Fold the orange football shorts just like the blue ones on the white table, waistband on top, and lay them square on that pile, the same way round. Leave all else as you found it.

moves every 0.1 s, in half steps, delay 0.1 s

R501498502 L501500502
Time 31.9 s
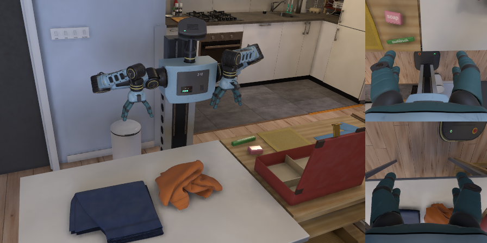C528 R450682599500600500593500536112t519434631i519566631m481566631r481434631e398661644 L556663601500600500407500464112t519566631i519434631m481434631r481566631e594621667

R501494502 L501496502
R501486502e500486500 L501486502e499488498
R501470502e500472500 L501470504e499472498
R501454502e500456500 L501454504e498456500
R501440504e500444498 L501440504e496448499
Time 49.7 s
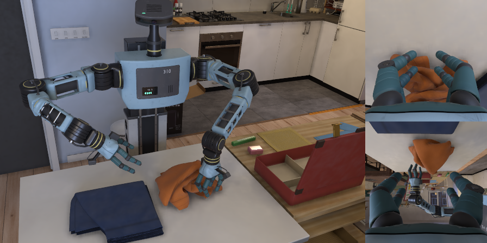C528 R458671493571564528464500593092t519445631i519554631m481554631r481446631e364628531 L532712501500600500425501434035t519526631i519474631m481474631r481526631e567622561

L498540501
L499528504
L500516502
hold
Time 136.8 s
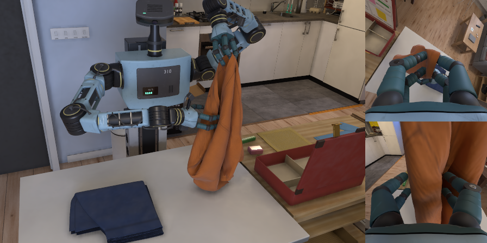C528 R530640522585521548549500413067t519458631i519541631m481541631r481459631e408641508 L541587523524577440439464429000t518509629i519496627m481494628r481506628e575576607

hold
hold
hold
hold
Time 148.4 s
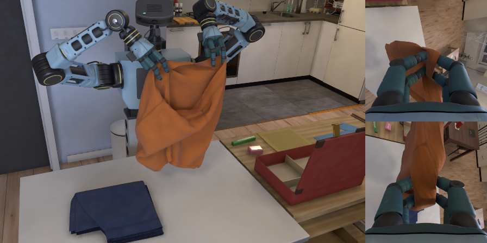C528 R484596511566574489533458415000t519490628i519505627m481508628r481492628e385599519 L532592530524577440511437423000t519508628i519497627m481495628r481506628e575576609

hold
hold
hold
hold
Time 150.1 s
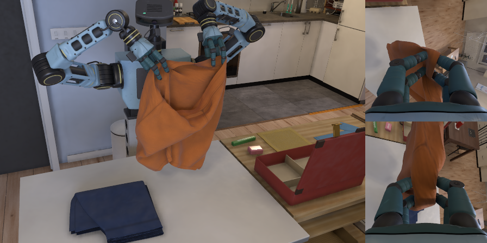C528 R484596511566574489533458415000t519490628i519505627m481508628r481492628e385599519 L532592530524577440511437423000t519508628i519497627m481495628r481506628e575576609

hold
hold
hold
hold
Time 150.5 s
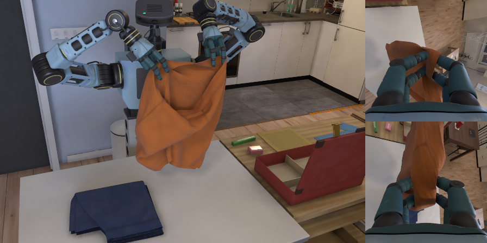C528 R484596511566574489533458415000t519490628i519505627m481508628r481492628e385599519 L532592530524577440511437423000t519508628i519497627m481495628r481506628e575576609

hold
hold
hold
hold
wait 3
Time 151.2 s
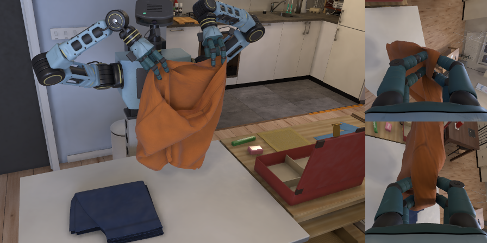C528 R484596511566574489533458415000t519490628i519505627m481508628r481492628e385599519 L532592530524577440511437423000t519508628i519497627m481495628r481506628e575576609

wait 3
R521498483496500499500 L523498483
R545500462494502500500e536486487 L545500462500498502500
R563500446492502500500e552482482 L565502447
R573502442492502500500 L573504440
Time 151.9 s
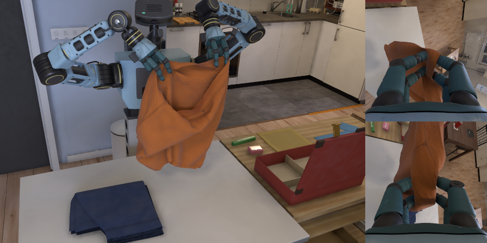C528 R488596507566574488533457416000t519490628i519505627m481508628r481492628e388598518 L536591527524577441512437423000t519508628i519497627m481495628r481506628e576577608

R570500444490502499500 L573506442498496501500
R567500447490502499500 L567506449498496501500
R560500451490502499500 L562508452498496501500
R557502455490502499500 L559508455498496501500e509514490
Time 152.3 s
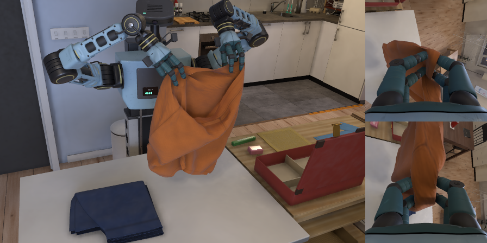C528 R498596499565574485533454417000t519490628i519505627m481508628r481492628e397596515 L547593518523577441513437423000t519508628i519497627m481495628r481506628e578580605

R554502458490504499500 L554510458498496501500
R551504462490504499500 L551510462
R546504466490502499500 L545512468498496501500
R540504471490502499500 L540512473
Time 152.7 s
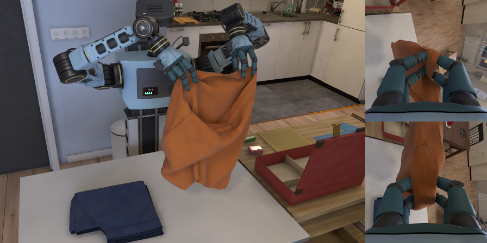C528 R509597491565573480531450419000t519490628i519505627m481508628r481492628e406594514 L557595510523577441516437424000t519508628i519497627m481495628r481506628e579582603

R533502477490502499500e529492499 L533514477498496501500
R525504482490502499500 L525516482
R518504488490502499500 L518516486498496501500
R510504492490502499500 L512516493
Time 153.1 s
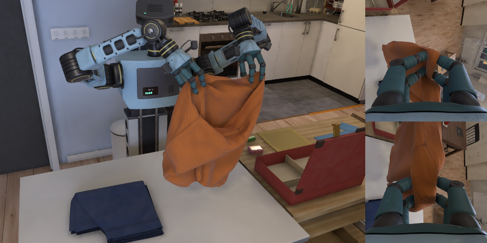C528 R514598487565572476531446422000t519490628i519505627m481508628r481492628e411593513 L563597506524577441518437425000t519508628i519497627m481495628r481506628e581584602

R504508499496502501500 L505520497501496504500
R500512502500502502500 L500524502503498505500
R496522507503502503500 L497532505505498503500
R496530509505502503500 L496538509505498503500
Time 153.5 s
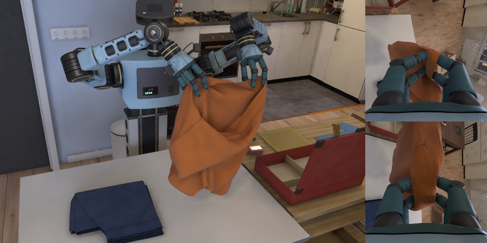C528 R516600486564572473530444423000t519490628i519505627m481508628r481492628e412593513 L564601505523578442520437425000t519508628i519497627m481495628r481506628e582585602

R493538513507500504500 L495546513507498504500
R492546514507500504500 L494552515507498504500
R491554518507500504500 L493560519507498504500
R491560520507500504500 L491564520507498504500
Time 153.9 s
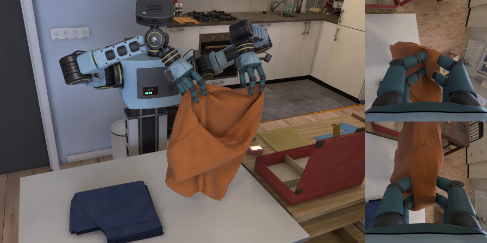C528 R515606487562574475531448421000t519490628i519505627m481508628r481492628e411595512 L563608507522580445522441423000t519508628i519497627m481495628r481506628e583588602

R490564522507500504500e483518496 L490568522507498504500e513518512
R490568522507500504500 L490570522507498504500e512518511
R488570524507502504500 L490572524507498504500e513520512
R487570526507502504500 L489572526507498504500e514522508
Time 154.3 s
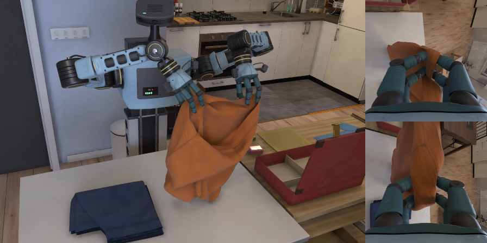C528 R514617491561576478532451419000t519490628i519505627m481508628r481492628e408599511 L562620510521583448524444421000t519508628i519497627m481495628r481506628e586591604

R487570526507502504500 L489572526507498504500e514522508
R489570528507500504500 L489572526507498504500e513522507
R489568528507500504500 L489570528507498504500
R489564528507500506500 L489566528507498504500
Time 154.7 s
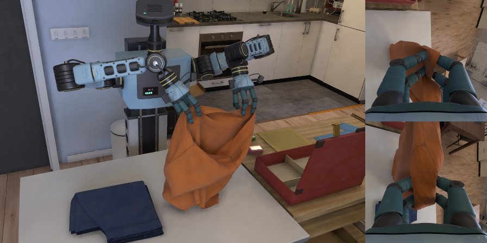C528 R512629494559578481532455417000t519490628i519505627m481508628r481492628e405602510 L561632514520585451526447419000t519508628i519497627m481495628r481506628e588594606

R486560529507500506500 L489562528509498504500
R486558529507500506500 L488560530509498504500
R486558531507500504500 L488558532509498504500
R485556533507500504500 L485558533509498504500
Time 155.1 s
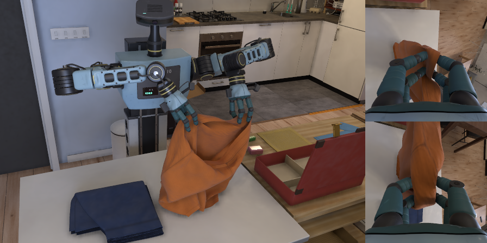C528 R510639499556581483533459415000t519490628i519505627m481508628r481492628e404606510 L559642518518587455528452417000t519508629i519497627m481495628r481506628e590598607

R485556535509500504500 L485558535511498505500
R484556537509500506500 L484558537511498505500
R484556539509500506500 L484556539509498504500e506514508
R483556543507500506500 L483556543509500504500e506514510
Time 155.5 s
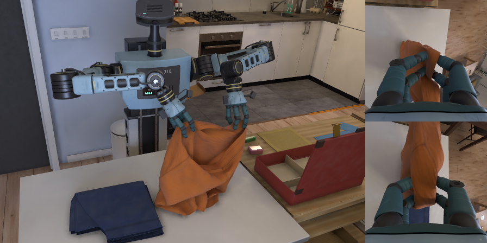C528 R508648504554583487534464413000t519490628i519505627m481508628r481492628e402609509 L557652524516590460530457415000t519508629i519497627m481495628r481506628e591601608

R482556545507500504500 L482556545509500504500
R482556547507502504500e496512499 L482556547511500505500
R481556549509502504500e496510499 L482556547511498505500
R479556550509502506500 L479556548511498505500
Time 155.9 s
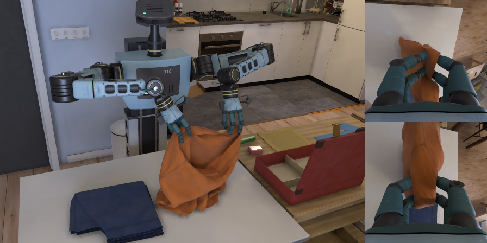C528 R506658511552585490534468412000t519490628i519505627m481508628r481492628e401612509 L554661530514592465532462413000t519509629i519497627m481495628r481506628e593604610

R478556552509500506500 L479556550509498504500
R478556554509500506500 L478556554509498504500
R478558554509500506500 L477556556509498504500
R477558556507500504500 L477556556511500505500
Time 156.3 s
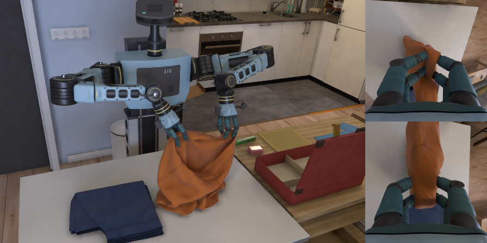C528 R502667519549587494535474410000t519490628i519505627m481508628r481492628e400614509 L551671538512594469533467412000t519508628i519497627m481495628r481506628e594607612

R477558558507500504500 L482548547510500502500e507528506
R477554556507500504500 L488532532508500502500
R483538541
R490520524503500503500
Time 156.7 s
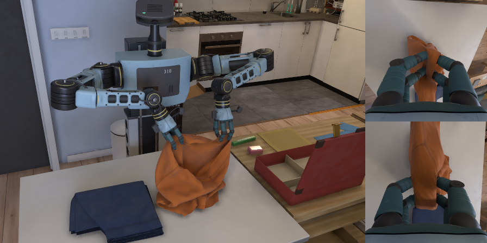C528 R499676528547588497535478409000t519490628i519505627m481508628r481492628e400618508 L548678545510596474534472410000t519508628i519497627m481495628r481506628e595612614

hold
hold
hold
hold
R495520511501500502500 L497504503504500501500
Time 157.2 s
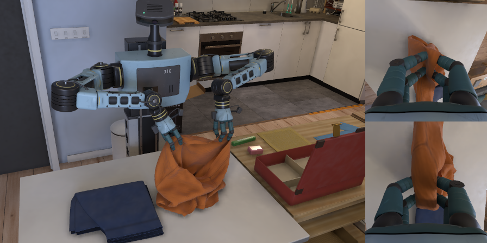C528 R498678530546589498536479409000t519490628i519505627m481508628r481492628e401619508 L548678546510596475534473410000t519508628i519497627m481495628r481506628e595612614

R494542523503500505500e516514496 L495512505507500504500
R492560531502500507500e524522494 L494516507509498504500
R492564533502502509500e527524492 L494518507509498504500
R492564533502502509500e529528491 L496518507510500502500
